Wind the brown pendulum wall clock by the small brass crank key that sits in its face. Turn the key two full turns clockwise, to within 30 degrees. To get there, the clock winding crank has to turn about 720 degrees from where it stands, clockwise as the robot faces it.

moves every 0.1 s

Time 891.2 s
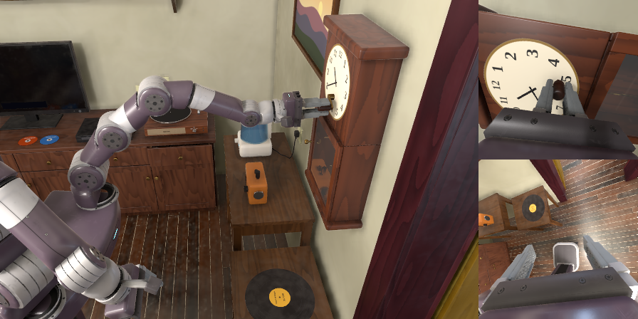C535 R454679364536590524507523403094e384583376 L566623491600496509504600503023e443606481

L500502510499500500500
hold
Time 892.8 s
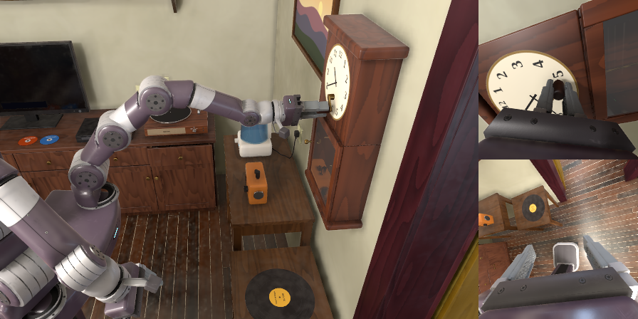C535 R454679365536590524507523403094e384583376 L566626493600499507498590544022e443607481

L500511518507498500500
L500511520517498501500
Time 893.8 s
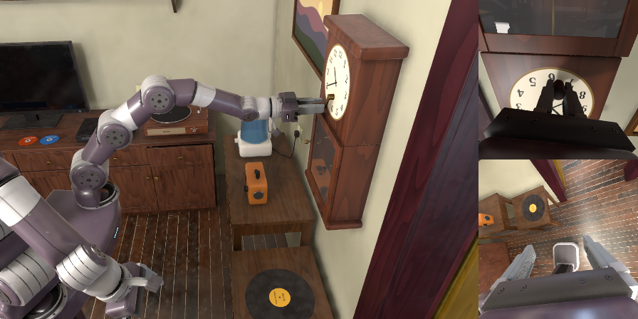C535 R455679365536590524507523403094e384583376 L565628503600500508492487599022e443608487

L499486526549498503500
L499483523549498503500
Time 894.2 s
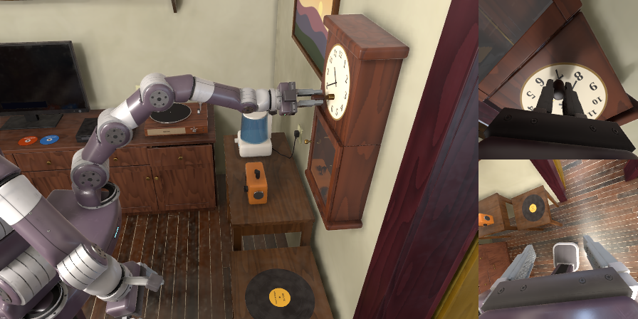C535 R455679365536590524507523403094e384583376 L564623508600500507495419559022e442608488

L499478511550498503500
L500478507551498503500
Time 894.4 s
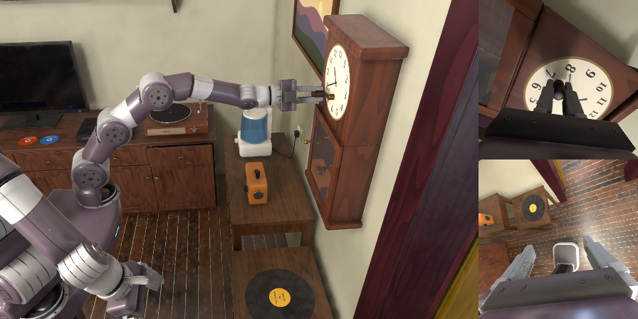C535 R455679366536590523507522403094e384583376 L564620509600500508498404528022e441607488

L500479502551498503500
L500480498551498504500
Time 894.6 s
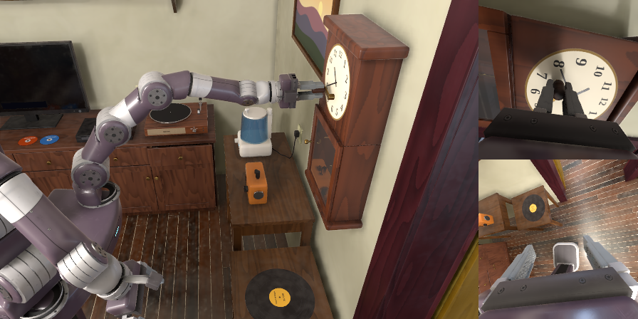C535 R455678366536590523507522403094e385583376 L564617509600500508500400493022e441607487

L501482494552498504500
L501485489553498504500
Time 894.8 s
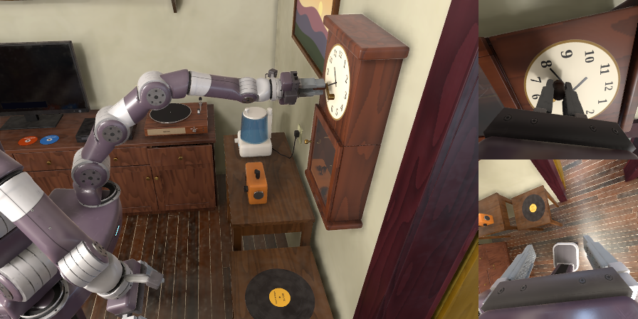C535 R455678366536590523507522403094e385583376 L565614508600500509503409458021e440606486

L502489486553499504500e500499493
L502493484551499504500e500499493
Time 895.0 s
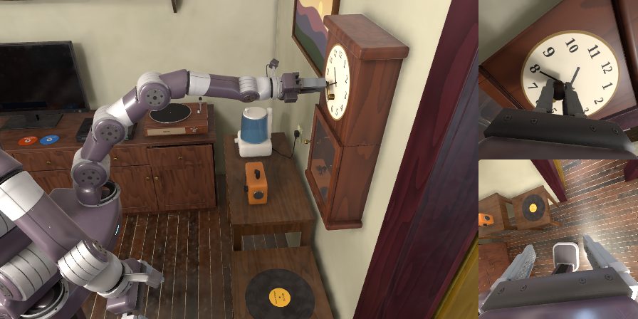C535 R455678367536590523507522403094e385583376 L565611505600499509505430429022e440606485

L502497486541499504500
L501501490528500504500
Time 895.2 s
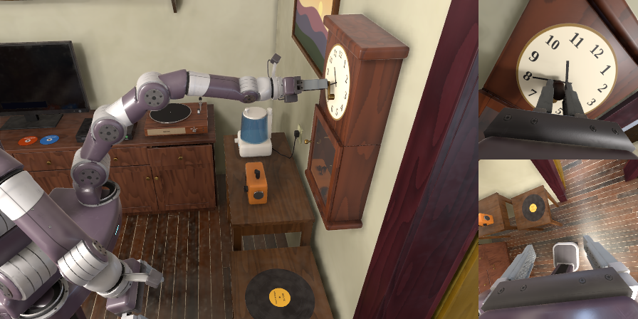C535 R454678367536590523507522403094e385583376 L565610504600497509507449414022e440606484

L501502493517500503500
hold
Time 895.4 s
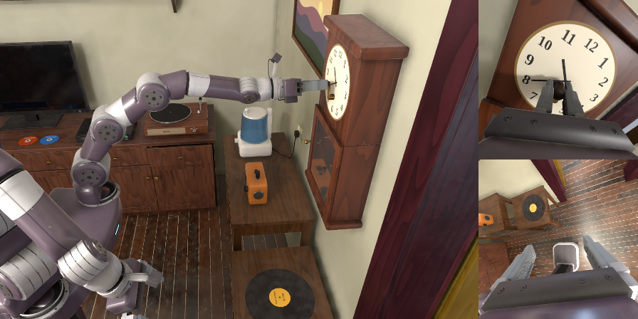C535 R454678367536590523507522403094e385583376 L565610503600497509507461408022e440606484

R500500498 L501503496
hold
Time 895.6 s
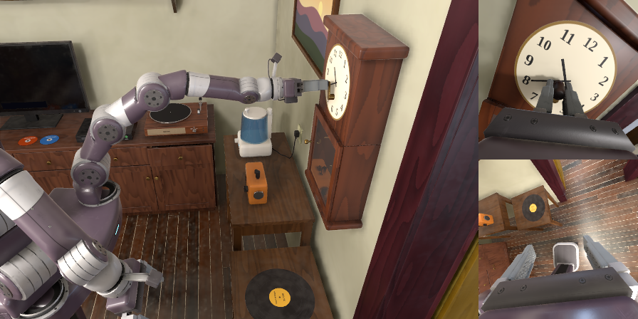C535 R454678367536590523507522403094e385583376 L565610503600497509507463407022e440606483

L501503495
hold
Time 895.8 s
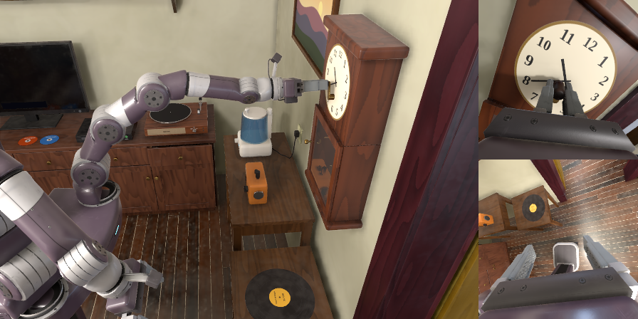C535 R455678367536590523507522403094e385583376 L565610503600497509507464407022e440606483

hold
L499502504497500502518
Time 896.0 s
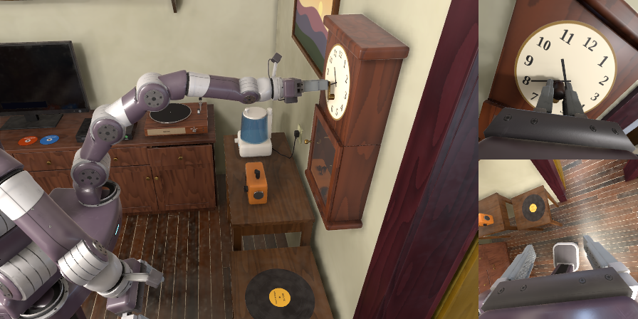C535 R455678367536590523507522403094e385583376 L565610503600497509507465407022e440606483

L498502512488500501500
L498502513469500499500
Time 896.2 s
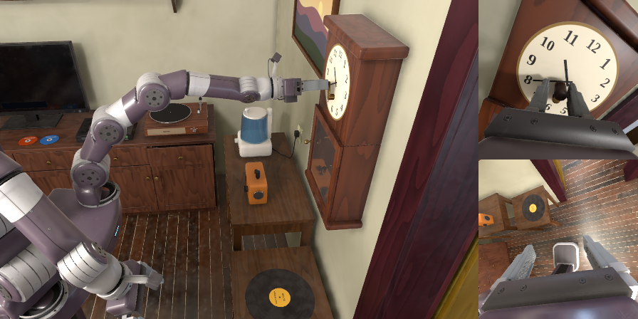C535 R455679366536590523507522403094e385583376 L565610505600498509507457410040e440606485

L498501507453501496500
R498498501 L497499504446501495500
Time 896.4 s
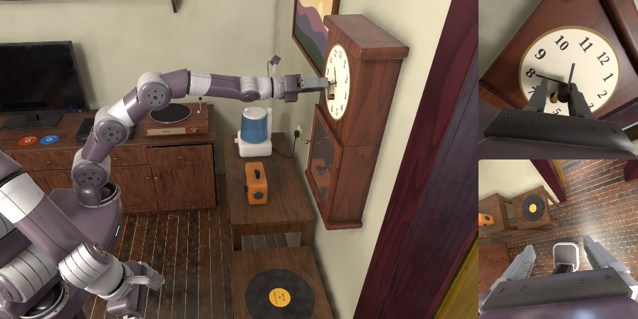C535 R455679366536590523507522403094e385583376 L565611505600498509505430429040e440605485

R497498502 L496499506445500495500
R498499502 L496498506444500495500
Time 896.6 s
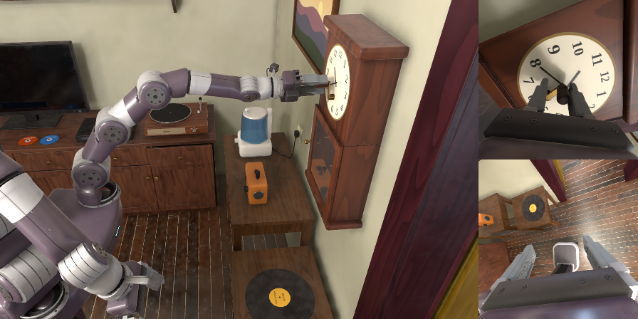C535 R455678366536590523507522403094e385583376 L565611505600499509502407463040e440605485

L497498506444500494500
L498500503444501494500
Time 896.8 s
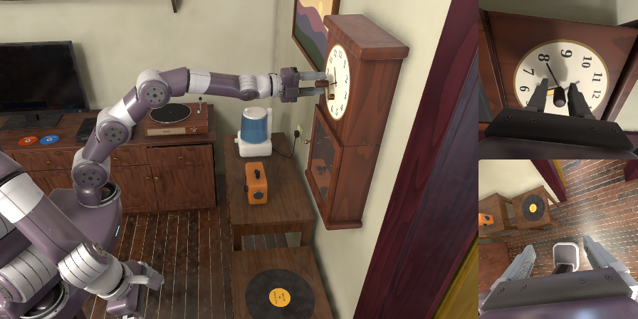C535 R455678366536590523507522403094e385583376 L564611507600498510498400503040e440604486

L499500499444501494500
L500499497444501495500
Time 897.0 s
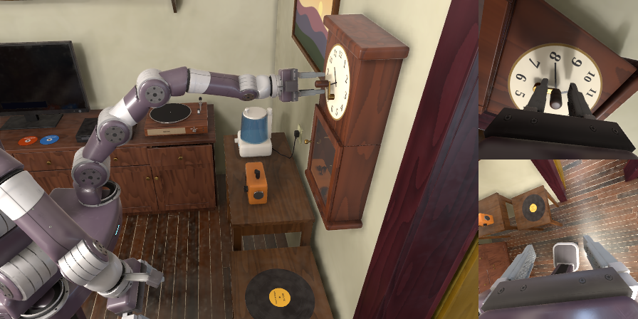C535 R455678367536590523507522403094e385583376 L564611508600498509495406534040e440604486

L499498497445501495500
L498499498445501495500
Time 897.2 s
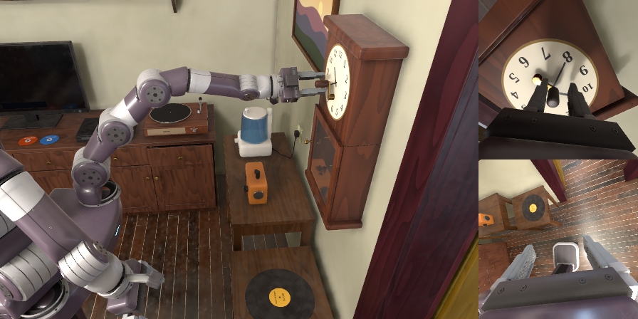C535 R455678366536590523507522403094e385583376 L565611507600499509492436576040e440604486

L498498500445501494500
L498495500445500493500
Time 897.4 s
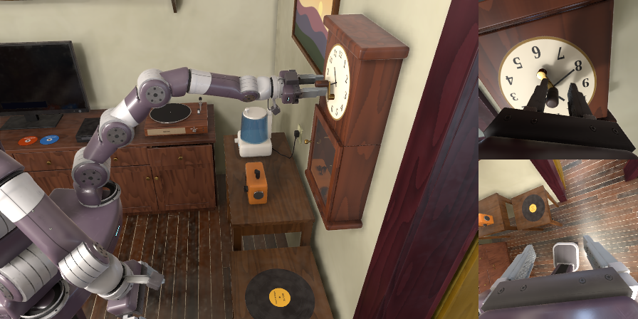C535 R455678366536590523507522403094e385583376 L565613506600500509491472596040e440604486

L497491501445500493500
L497487502444500493500
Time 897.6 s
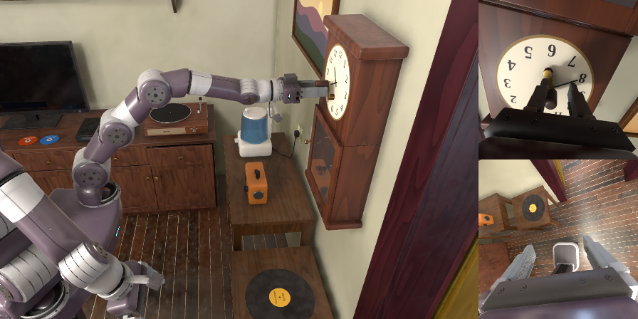C535 R455679366536590523507522403094e385583376 L565615505600500509491513599041e440604485

L497483504444500493500
L497480507443499492500
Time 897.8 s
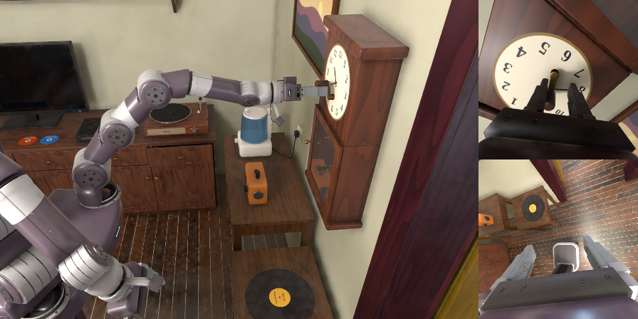C535 R455679365536590524507523403094e384583376 L565616503600501508492551586040e440604485

L497477513443499491500
L496477517447499492500
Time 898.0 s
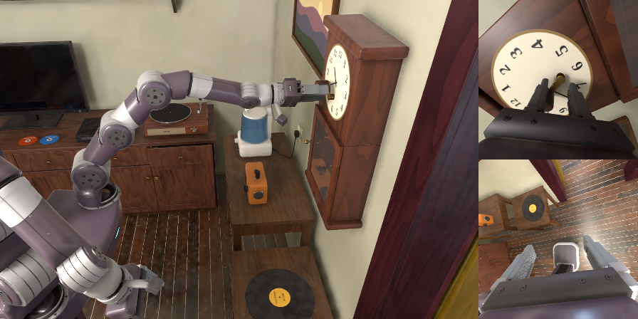C535 R455679364536590524507523403094e384583376 L565617501600501508494580559039e441604485

L496476522455498493461
L495477526471498494500
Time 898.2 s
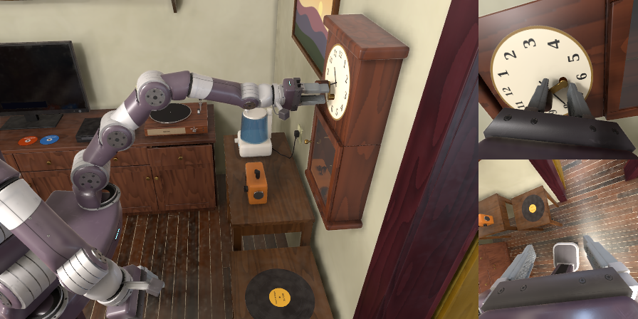C535 R455679363536590524507523403094e383583376 L566615500600500508497595531024e440603485

R496496510 L496506513507500501514
hold
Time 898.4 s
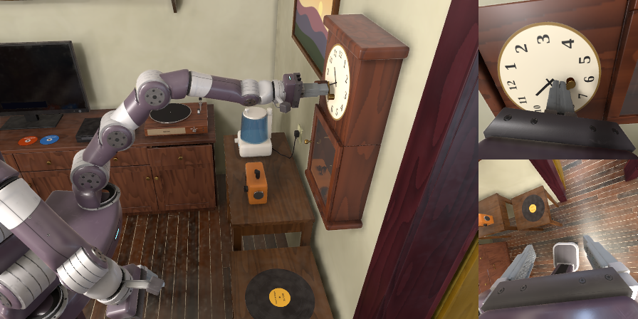C535 R455679364536590524507523403094e383583376 L566613500600500508498597525001e440603485

hold
R499500498 L497498507
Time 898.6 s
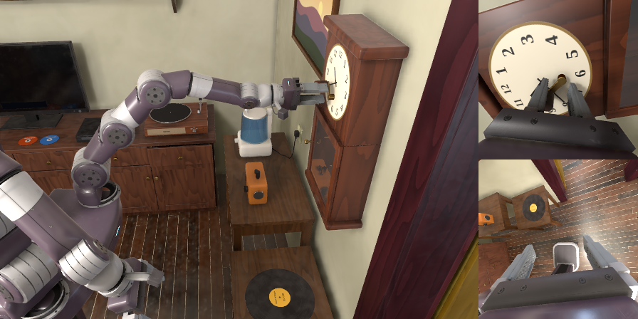C535 R455678367536590523508522403094e384583376 L565617501600501506497592538039e441604485

hold
L497498507498499500528
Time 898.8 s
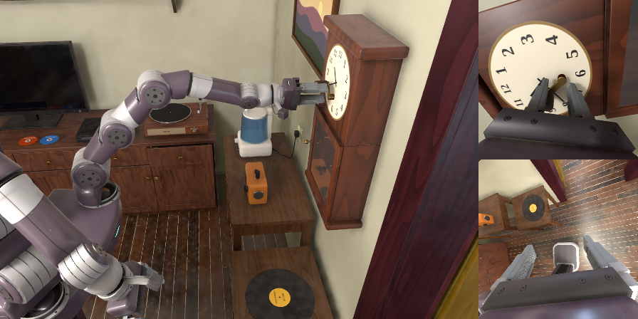C535 R455679365536590524507523403094e384583376 L565617501600501507497592538038e441604485

R498498502 L497495505494499500500
L498493498489498499494
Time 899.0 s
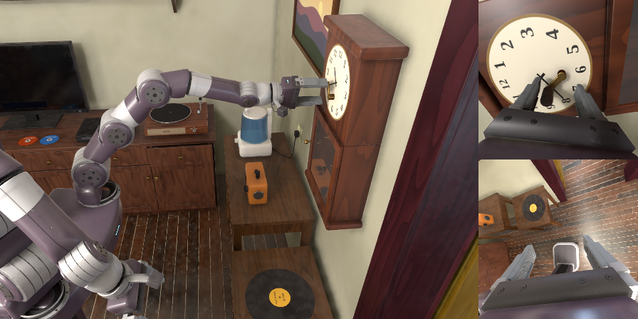C535 R455678367536590523507522403094e385583376 L565616504600501508496594534066e440604484

L499489497486498498500
L499488500483499498490
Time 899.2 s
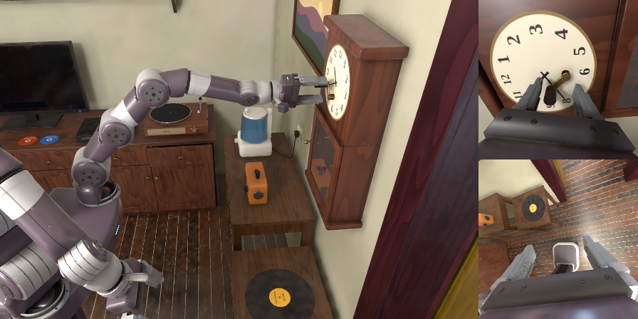C535 R455678366536590523507522403094e385583376 L565614503600501509497597524060e440603484

L499489504484500498500
L498492506487500498500
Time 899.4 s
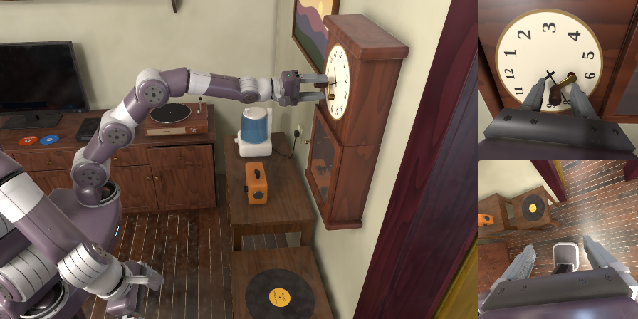C535 R455678365536590523507522403094e385583376 L565612503600501509498599511050e440603484

L497495507492499499500
hold
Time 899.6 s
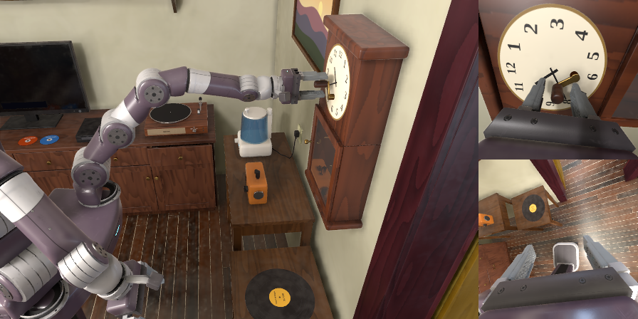C535 R455678366536590523507522403094e385583376 L565611505600501510499600504050e440603484

L498498501500500500500
L498498499500500500460
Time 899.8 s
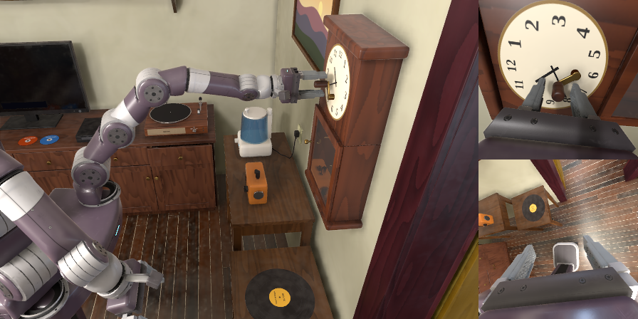C535 R455678366536590523507522403094e385583376 L565611505600501510499600504050e440603484

L499499499500500500460
L499499499501500500460
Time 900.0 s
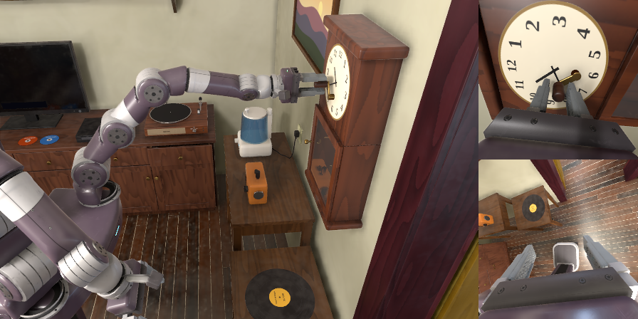C535 R455678366536590523507522403094e385583376 L565611505599501510499600504021e440603484

L498498499501500500490
L498498499501500500490
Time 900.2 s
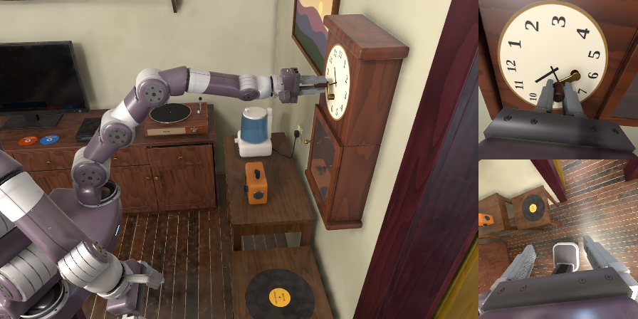C535 R455678366536590523507522403094e385583376 L565611505599501510499600504021e440603484

L498498499501500500490
hold
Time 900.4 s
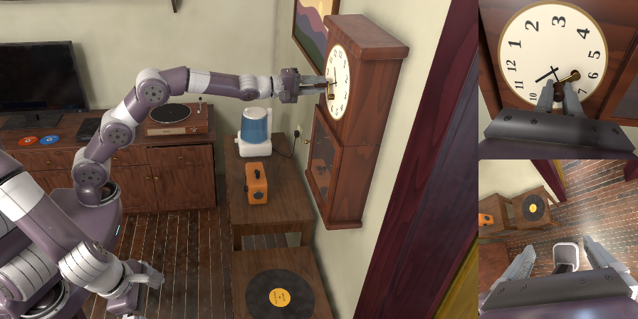C535 R455678366536590523507522403094e385583376 L565611505599501510499600504022e440603484

hold
L499495494509501501500
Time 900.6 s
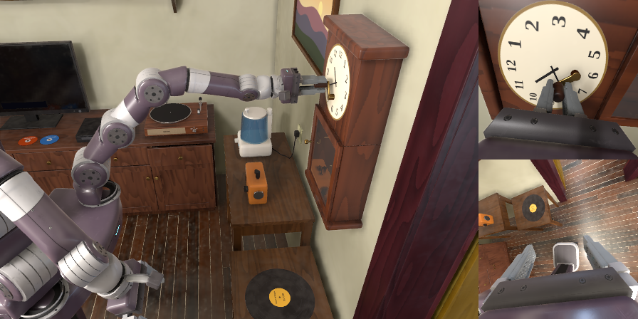C535 R455678366536590523507522403094e385583376 L565611505599500510499600504022e440603484

L500492488519501502500
L501492481535501504500
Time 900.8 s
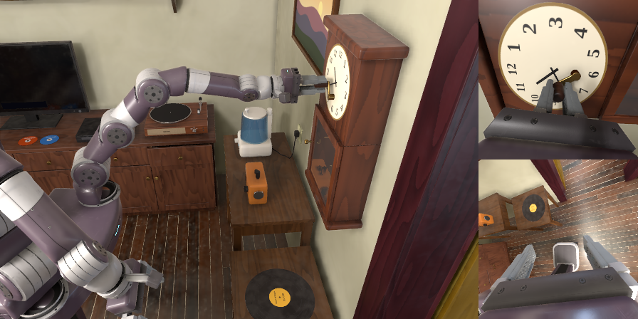C535 R455678366536590523507522403094e385583376 L565611504599500511499599514022e440603484

L501493476548501506500
L501497473553502507500
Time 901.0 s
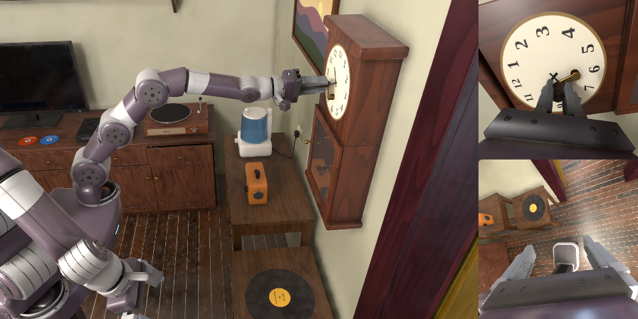C535 R455678367536590523507522403094e385583376 L565610502599499511496589545022e440603482

L501502472553502508500
L501507473553501509500
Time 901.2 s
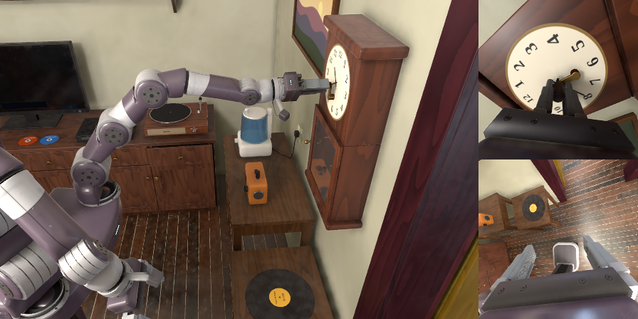C535 R455678367536590523507522403094e385583376 L565610498599497511494567574022e440603481

L501512474554501510500
L501517477553500510500
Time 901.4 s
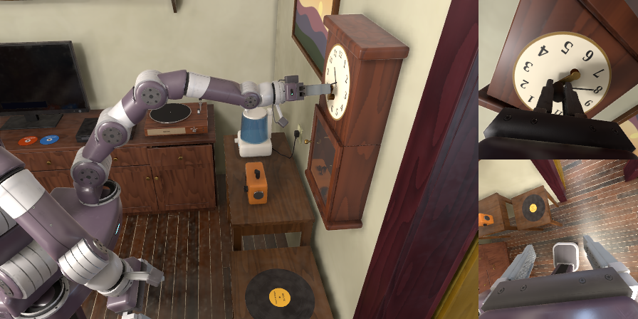C535 R455678367536590523507522403094e385583376 L565611495599496510492534594022e440603479

L501520481553499510500
L501524485553498510500
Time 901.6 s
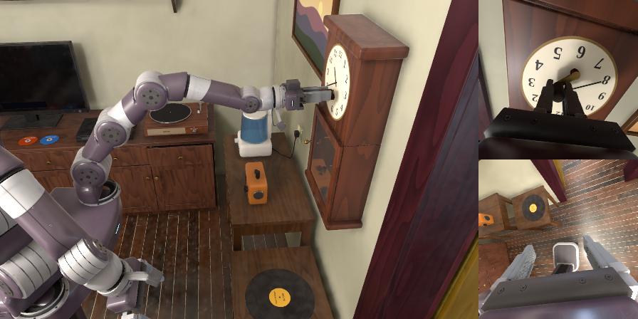C535 R455678367536590523507522403094e385583376 L566613492600496508492497600022e441604479

L500526490552498510500
L500527495552497509500
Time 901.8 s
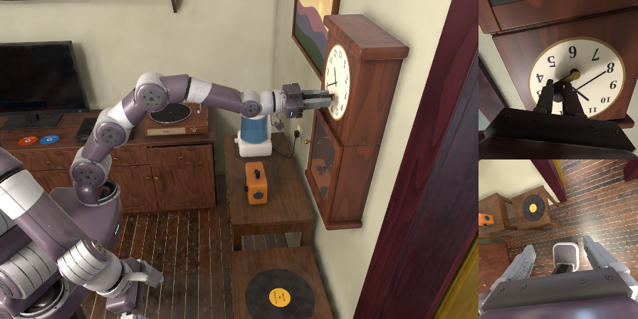C535 R454678367536590523507522403094e385583375 L566616491600497507492468595022e441604478

L499528499552497509500
L499527504552497508500
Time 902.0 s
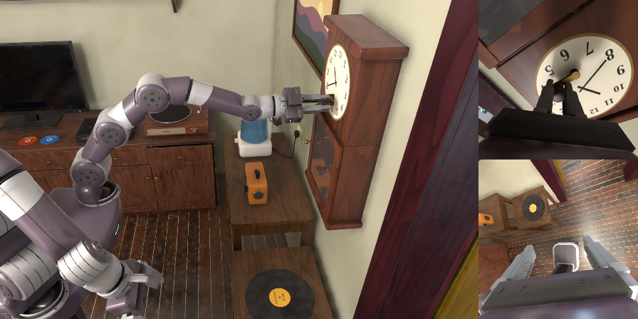C535 R455678366536590523507522403094e385583375 L566620490600498507494429570022e442605479

L499526509553497507500
L498523514553497507500
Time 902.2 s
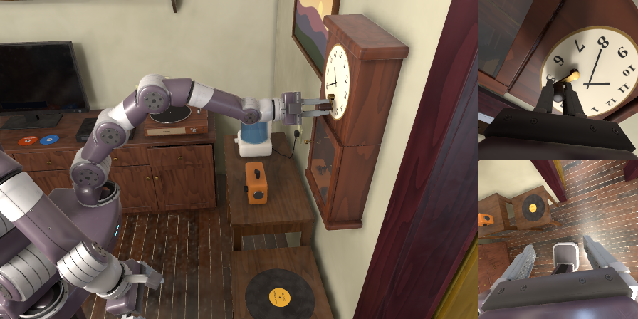C535 R455678366536590523507522403094e385583376 L566624491600499507496408539022e442606479

L498520517553497506500
L497516522553497506500
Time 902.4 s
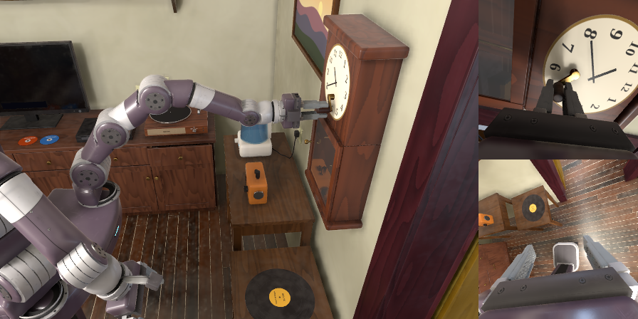C535 R455678365536590523507522403094e385583375 L566626493600500507500400502022e443606481

L496511525552498506500
L496506527553498506500
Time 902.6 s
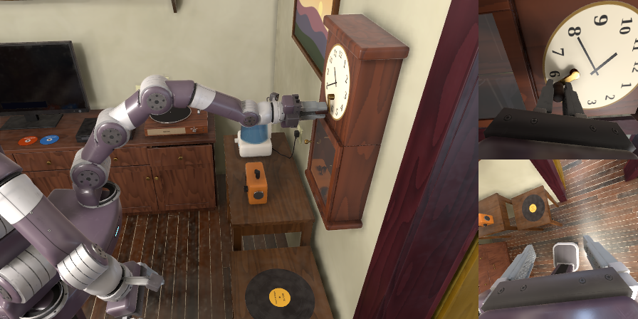C535 R455678365536590524507523403094e385583376 L565628496600500508503406466022e443607482

L496501528553498506500
L496495528552498505500
